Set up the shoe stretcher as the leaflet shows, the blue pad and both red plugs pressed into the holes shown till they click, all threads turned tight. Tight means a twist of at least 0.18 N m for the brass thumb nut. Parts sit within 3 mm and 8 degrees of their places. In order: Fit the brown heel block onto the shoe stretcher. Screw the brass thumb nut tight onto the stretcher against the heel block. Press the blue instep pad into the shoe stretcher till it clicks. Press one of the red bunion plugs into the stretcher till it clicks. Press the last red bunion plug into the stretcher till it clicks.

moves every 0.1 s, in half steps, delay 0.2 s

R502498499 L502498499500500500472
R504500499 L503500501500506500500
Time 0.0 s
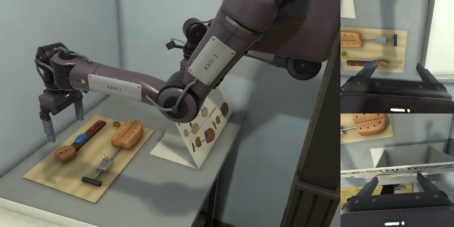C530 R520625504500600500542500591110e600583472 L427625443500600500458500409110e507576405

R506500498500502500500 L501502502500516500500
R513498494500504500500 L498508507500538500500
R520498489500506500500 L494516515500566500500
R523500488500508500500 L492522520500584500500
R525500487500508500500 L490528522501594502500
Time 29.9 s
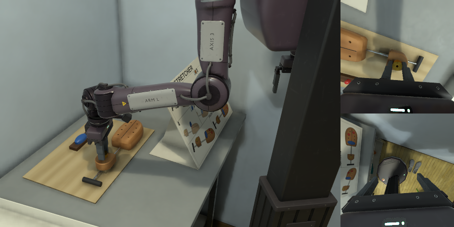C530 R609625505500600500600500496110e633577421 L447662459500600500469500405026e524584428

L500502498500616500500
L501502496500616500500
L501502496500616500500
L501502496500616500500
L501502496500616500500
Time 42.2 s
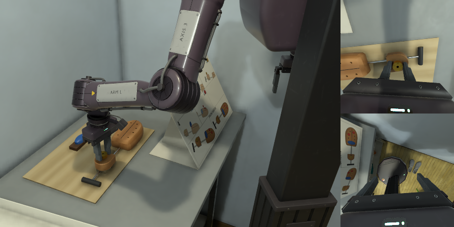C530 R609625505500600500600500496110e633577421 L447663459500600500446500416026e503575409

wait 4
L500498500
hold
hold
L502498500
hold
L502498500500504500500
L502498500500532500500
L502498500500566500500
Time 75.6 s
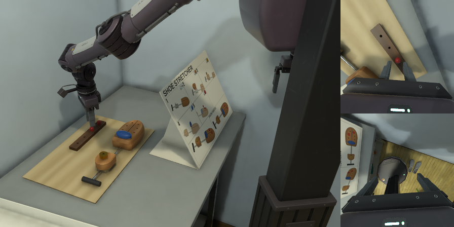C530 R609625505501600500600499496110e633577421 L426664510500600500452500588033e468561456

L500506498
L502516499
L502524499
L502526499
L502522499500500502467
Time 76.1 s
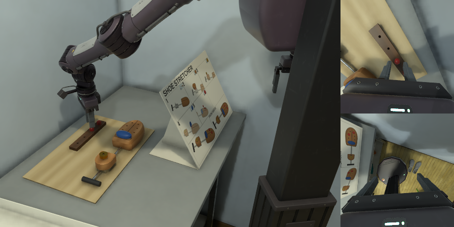C530 R609625505500600500600500496110e633577421 L426666510500600500452500588033e468561458

L502514499
L502506499
hold
hold
hold
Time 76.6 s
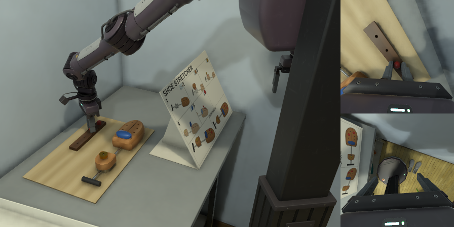C530 R609625505500600500600500496110e633577421 L426672511500600500452500588018e470561464

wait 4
L505496497
hold
hold
hold
L503484497
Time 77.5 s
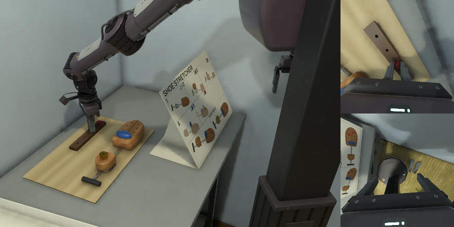C530 R609625505501600500600499496110e633577421 L426672511500600500452500588017e470561464

L503468497
L507442498
L517424496
L551434494
L587460491500500498500e510516438
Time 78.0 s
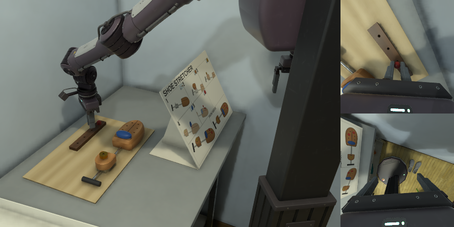C530 R609625505501600500600499496110e632577421 L427663511499600500452500588017e467561453

L612488489e525528442
L622506490
L612514491
L586516493
L549512494
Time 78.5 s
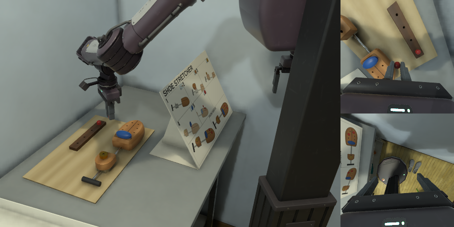C530 R609625505500600500600500496110e633577421 L452657508499600500453500588017e472567438

L519506497
L505502497
hold
hold
L502498499
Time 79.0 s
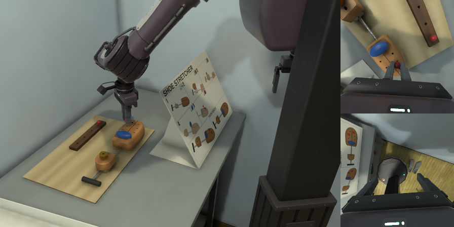C530 R609625505501600500600499496110e633577421 L461659508500600500452500588017e474568436

hold
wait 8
L498504500
L498510500
L500510498
L502508499
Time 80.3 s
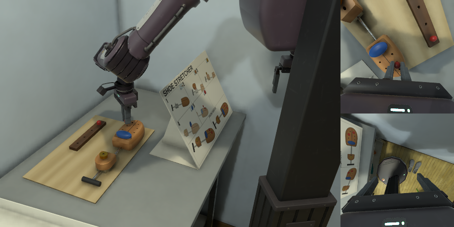C530 R609625505500600500600500496110e633577421 L460661508500600500452500588017e474568437

L502506499
L502504499
hold
hold
L500504498
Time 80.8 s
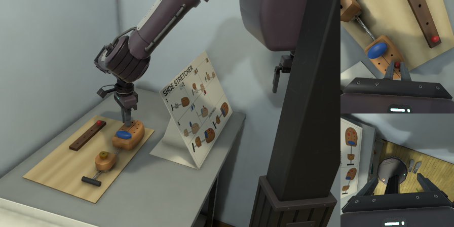C530 R609625505500600500600500496110e633577421 L460662508500600500452500588017e474568437

L500508498
L500510498
L500512498
L500512498
L500514498
L500514498
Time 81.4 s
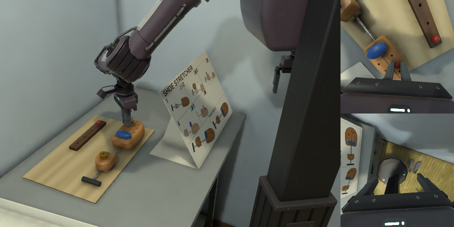C530 R610625505500600500600500496110e633577421 L460663508500600500453500588017e474569438

L500516498
L500512498
L500512498
L500514498
hold
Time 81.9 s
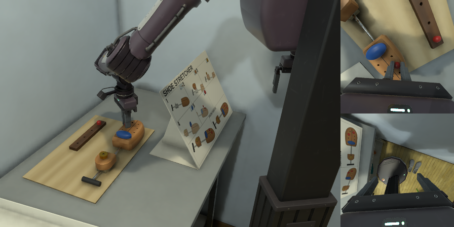C530 R609625505500600500600500496110e633577421 L460664508500600500453500588017e475569438

L500506498
L500500498
L500494498
L500490498
L502490499
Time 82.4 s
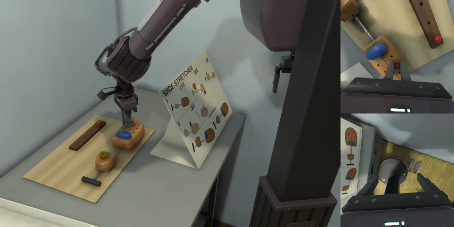C530 R609625505501600500600499496110e633577421 L460665508500600500452500588017e474569438

hold
hold
hold
L502498500500500500510
L502500500
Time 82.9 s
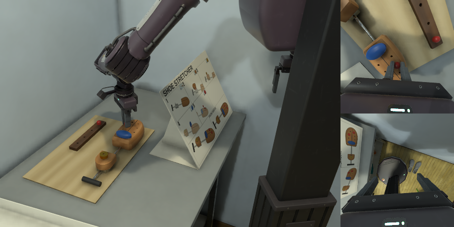C530 R609625505500600500600500496110e633577421 L460664508500600500453500588017e474569437

hold
hold
hold
hold
hold
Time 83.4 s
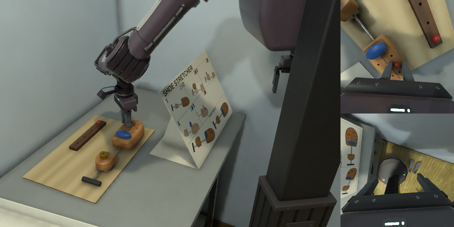C530 R609625505500600500600500496110e633577421 L460664508500600500453500588027e474569438

hold
L500494498
L502486499500500500507
L503476497
L500470498
L491474504500492500500
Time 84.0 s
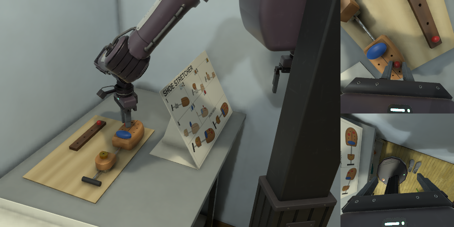C530 R609625505501600500600499496110e633577421 L460662508500600500452500588027e474568437

L477482511500480500500
L450492524500456500500
L425498536500434500500
L411506543500424500500e506502574
L410514545500424500500
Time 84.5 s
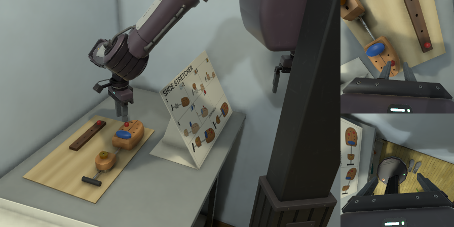C530 R609625505500600500600500496110e633577421 L452658512500600500433500574034e473568444

L425520536500434502500
L442522526500448502500
L468516512501470502500
L489506503501490502500
L499502498
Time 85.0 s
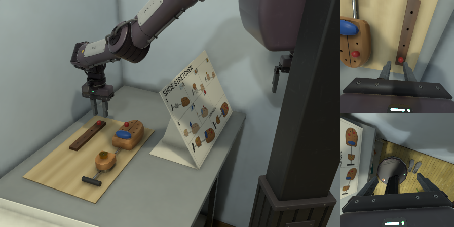C530 R609625505501600500600499496110e633577421 L431663522501600500403501522034e474564464

hold
hold
hold
hold
L503500497
L503506497
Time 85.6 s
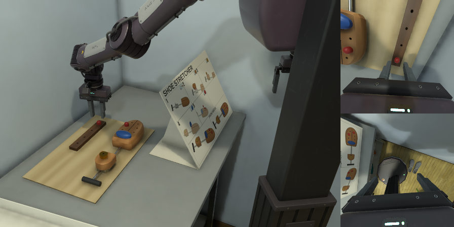C530 R609625505501600500600499496110e633577421 L431664522500600500402500521034e474564464

L503516497
L502522499
L502526499500498500500
L502522499500498500467
L502514499
